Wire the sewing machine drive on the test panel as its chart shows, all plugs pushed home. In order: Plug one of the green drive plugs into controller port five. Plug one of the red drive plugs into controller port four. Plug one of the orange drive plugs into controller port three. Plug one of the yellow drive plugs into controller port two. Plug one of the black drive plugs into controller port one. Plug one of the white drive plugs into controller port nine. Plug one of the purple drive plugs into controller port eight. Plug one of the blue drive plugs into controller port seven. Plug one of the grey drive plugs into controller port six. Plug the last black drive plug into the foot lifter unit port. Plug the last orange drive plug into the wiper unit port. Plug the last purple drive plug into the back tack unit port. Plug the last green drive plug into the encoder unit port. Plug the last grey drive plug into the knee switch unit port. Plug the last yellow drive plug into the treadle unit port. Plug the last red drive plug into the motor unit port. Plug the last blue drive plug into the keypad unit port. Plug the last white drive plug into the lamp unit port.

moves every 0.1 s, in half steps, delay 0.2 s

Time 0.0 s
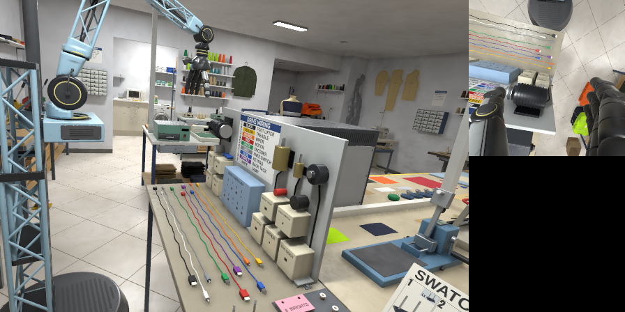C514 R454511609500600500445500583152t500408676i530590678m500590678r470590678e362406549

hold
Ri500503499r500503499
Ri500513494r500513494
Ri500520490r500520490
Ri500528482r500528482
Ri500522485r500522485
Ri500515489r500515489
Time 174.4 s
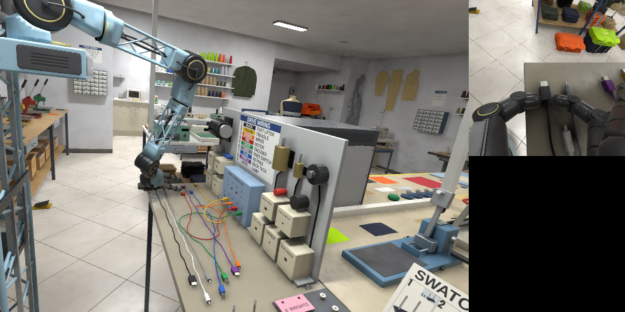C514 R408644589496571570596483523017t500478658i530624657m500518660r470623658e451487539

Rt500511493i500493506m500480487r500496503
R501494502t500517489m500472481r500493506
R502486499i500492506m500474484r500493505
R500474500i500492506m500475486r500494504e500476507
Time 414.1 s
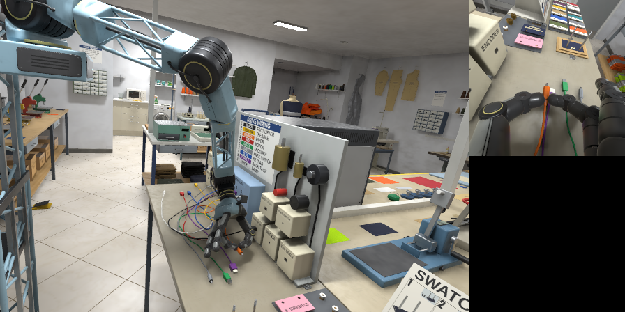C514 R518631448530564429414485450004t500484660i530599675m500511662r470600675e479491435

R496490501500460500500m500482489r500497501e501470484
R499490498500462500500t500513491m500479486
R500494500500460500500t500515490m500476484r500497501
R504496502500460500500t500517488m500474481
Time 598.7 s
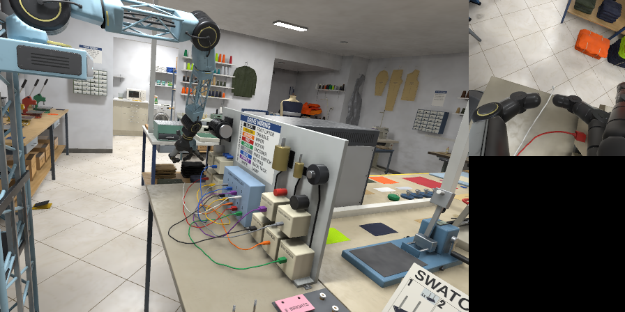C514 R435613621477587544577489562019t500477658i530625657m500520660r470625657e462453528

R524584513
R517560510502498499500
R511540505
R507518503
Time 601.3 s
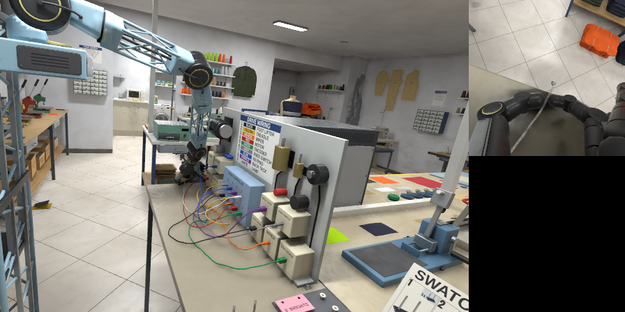C514 R441644624475587543575489565005t500484658i530625657m500512660r470625657e460490527

Rt500504500m500494500
Rt500505500m500494499
Rm500494499
Rt500503498i500499501m500493496
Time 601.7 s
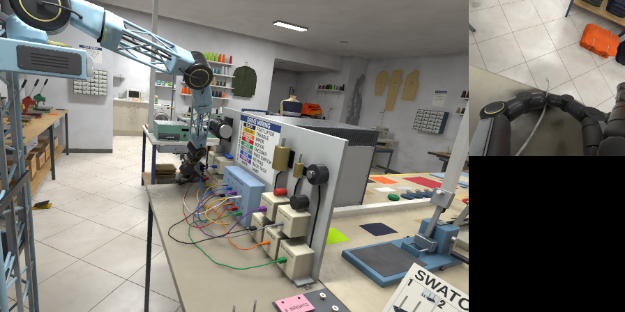C514 R441644624475587543575489565000t500487658i530625657m500508662r470625657e460490527

Rt500508495i500493506m500485491r500496503
Rt500510493m500483488r500492507
Ri500492506m500483489r500492507
Ri500492506r500492506
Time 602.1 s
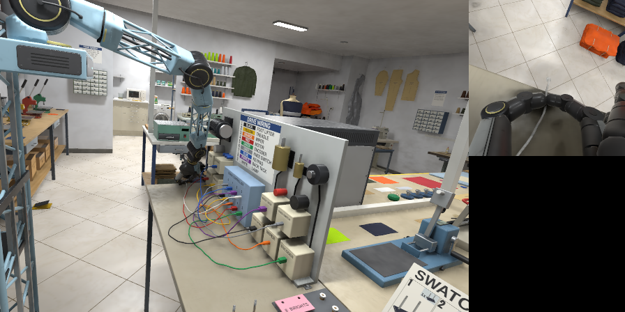C514 R441644624475587543575489565000t500488659i530622659m500507662r470623659e460490527

Ri500492506r500492506
Ri500492505r500492506
Rt500511493i500492505m500481487r500492506
Rt500513492i500492505m500478485
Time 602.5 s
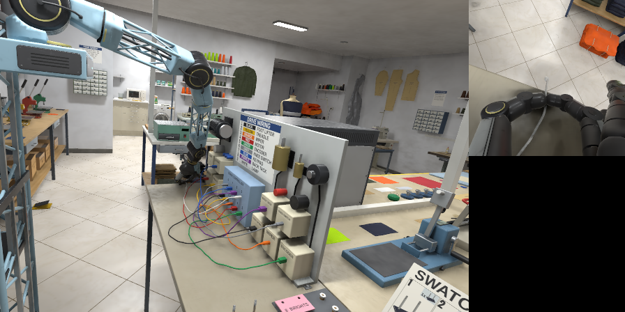C514 R442644624475587543575489565000t500488659i530612667m500507662r470616664e460490527

Rt500515490i500492505m500476482
R496496498t500516489i500492505m500474480
R493488497t500518487i500492504m500471477
R489476498498502501500t500519486m500470476r500494504
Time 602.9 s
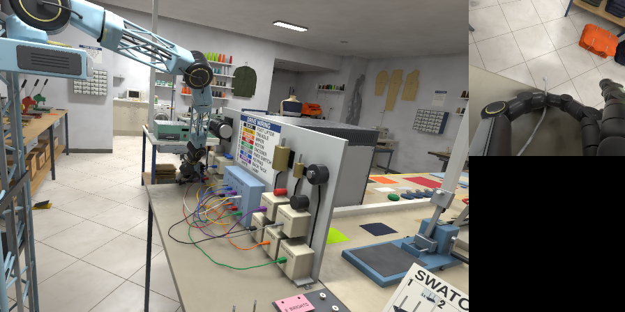C514 R442644624476587543575488565000t500488659i530603672m500507661r470614666e460490527

R486462500498504501500
R481450501t500516489i500496502m500474481r500497502
R476442497500504503500t500513491i500493503m500479485r500494503
R470438489501506502500t500510494m500484490
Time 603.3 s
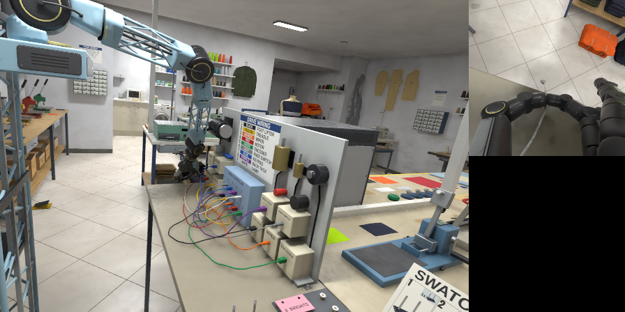C514 R439639624476587543576489564000t500488659i530596676m500506661r470608670e460484529

R462434480503510500500i500497501r500497502
R451432468503512500500i500501499r500496502
R446432457504514502500t500511493i500503499m500482488
R455442439504518502500t500513492i500503499m500479486r500500499
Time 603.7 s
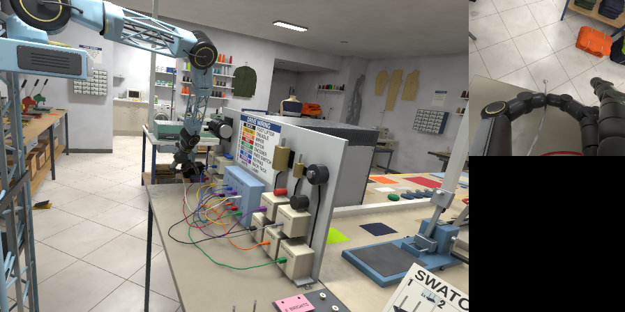C514 R433626622479586546580488559000t500488659i530590678m500507662r470603673e461470530

R474460421504522502500t500514490m500477483r500499500
R494480407504522502500t500516489i500501499m500474481r500498500
R509496401503522500500t500518487m500472478r500496502
R516504404503522500500t500519486m500470476r500495502
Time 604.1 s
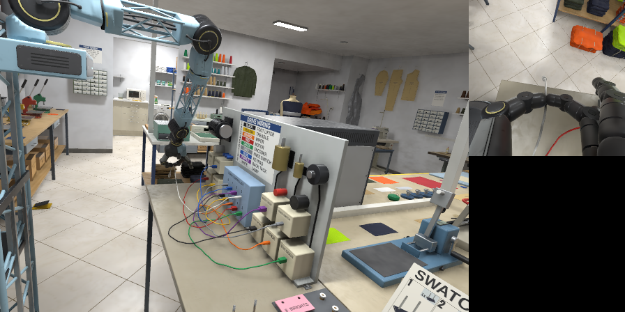C514 R425616608485585551587487548000t500488659i530594677m500506662r470600674e464457525

R516504411503520500500
R513504425503516500500t500518488m500472479r500497501
R511502439503514500500t500515490i500498501m500477483r500497501
R508504453503510500500t500512492i500495502m500481487r500495502
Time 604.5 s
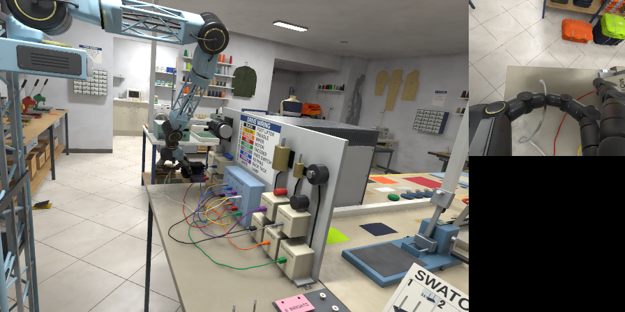C514 R428616590492584554593487534000t500488659i530594676m500506662r470595676e472458510

R506502467500508500500t500510493i500497501m500484489r500497501
R503502481500504500500i500500501r500499500
Rt500510494i500502499r500502499
Ri500502499
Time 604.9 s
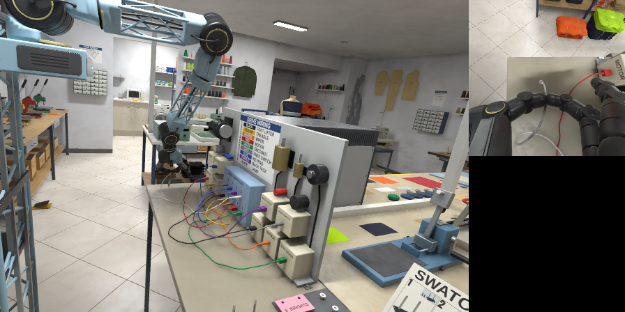C514 R430616581496583556595486527000t500488659i530591677m500506662r470591677e476460501

Ri500501499r500502499
Ri500502499r500502500
hold
Rr500501500
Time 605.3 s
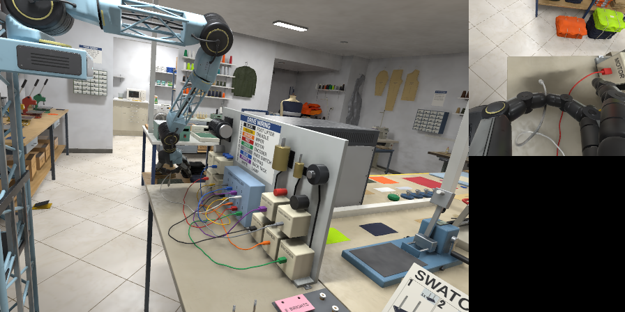C514 R430616581496583556595486527000t500488659i530593677m500506662r470593676e477460500

hold
hold
hold
hold
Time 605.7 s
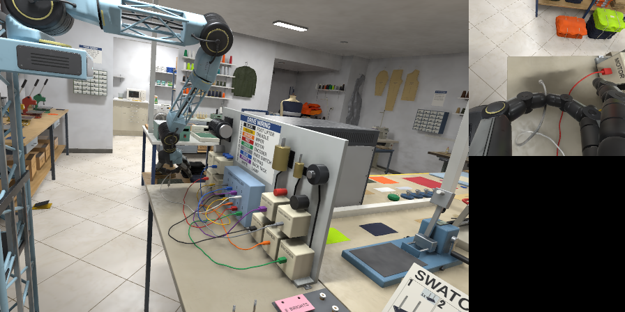C514 R430616581496583556595486527000t500488659i530594676m500506662r470594676e477460500

R501510494500502500500
R503520491500504500500
R506532484500506500500
R508538480500506500500
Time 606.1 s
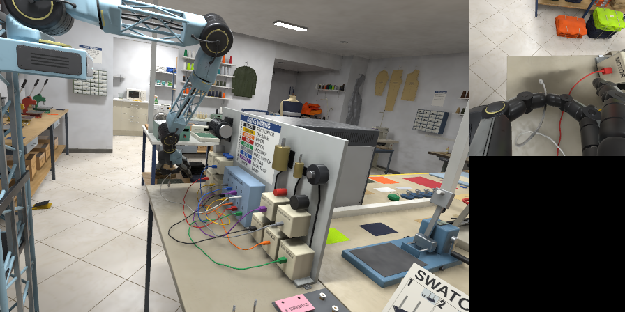C514 R430618580496583556596486526000t500488659i530594676m500506662r470594676e477461500

R509544472500506500500
R510544466
R509544464500504500500
R510544466500504500500
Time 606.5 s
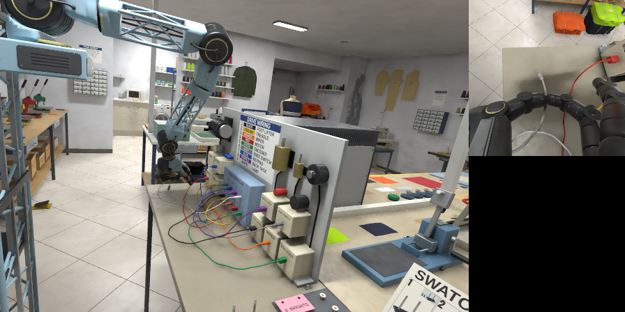C514 R432625576499583556596486522000t500488659i530594676m500506662r470594676e478469497

R510542469500506500500
R507540471
R505538472500504503500
R506536477500504503500
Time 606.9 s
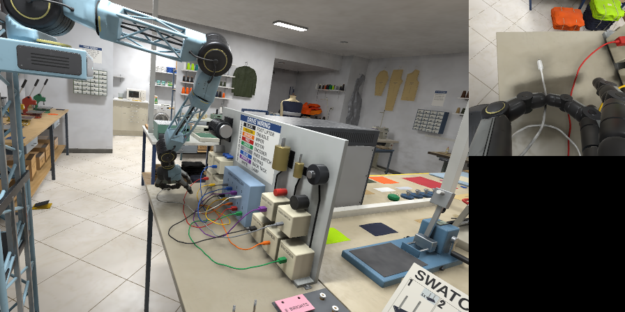C514 R434634569500583556597487520000t500488659i530594676m500506662r470594676e479478490

R505530482
R502522486500502500500
R503510493500502500500
Rt500511493m500482488
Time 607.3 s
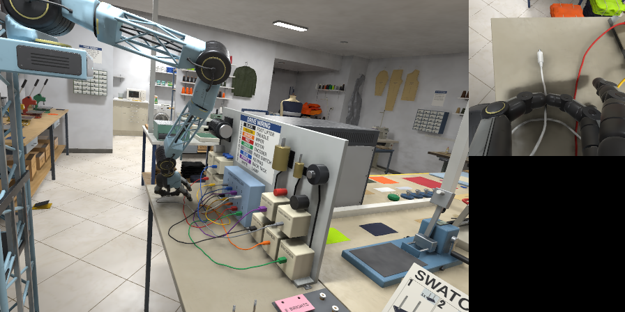C514 R435641565500583555598488518000t500488659i530594676m500506662r470595676e479485484

Rt500513492m500479486
R500502500t500515490m500477483
Rt500516489m500474481
Rt500518487m500472478
